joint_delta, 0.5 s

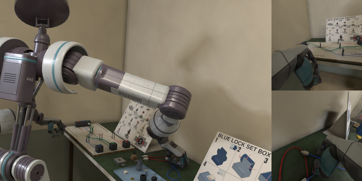R joints 52 77 -77 107 31 -83 154, 499 -610 800, 25 -6 -97, -19 -98 1, 9, tips 24 38 134, 26 80 135, 8 54 93. L joints -12 31 0 127 43 -44 17, 453 201 831, 14 -49 -86, -98 6 -19, 10, tips 24 -37 134, 26 -79 135, 8 -54 93. Torso joints 540. Base. Camera -975 -981 1481, 90 41 -17, 42 -91 6

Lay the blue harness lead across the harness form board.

R500497501495499501498501t500500500i500499500m500500500 Lt500499499i500500500m500500500 B500500500
